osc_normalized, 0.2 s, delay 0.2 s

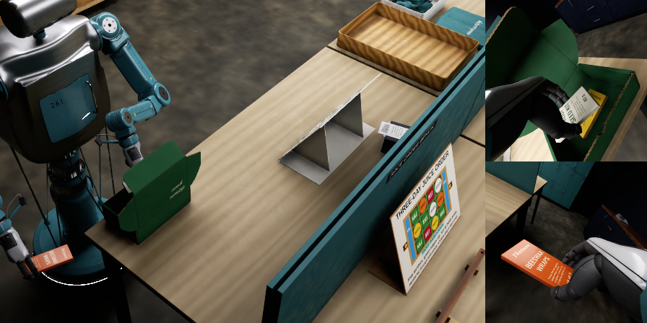R 462 -427 940, 8 17 -98, 93 -35 1, 53, tips 14 11 124, 22 78 126, 4 80 125. L 442 15 924, 3 10 -99, -95 31 0, 50, tips 15 -14 124, 22 -79 125, 4 -79 125. Base. Camera 1457 -766 2300, -42 56 -71, 77 64 4

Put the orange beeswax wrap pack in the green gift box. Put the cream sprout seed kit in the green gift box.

[0.014, 0.251, -0.017, 0.008, 0.006, 0.132, 0.21, 0.000, 0.000, 0.000, 0.000, 0.000, 0.000, 0.000, 0.000, 0.000, 0.067, -0.022, -0.098, 0.002, -0.001, 0.193, 0.26, 0.000, 0.000, 0.000, 0.000, 0.000, 0.000, 0.000, 0.000, 0.000, 0.000, 0.000, 0.000]
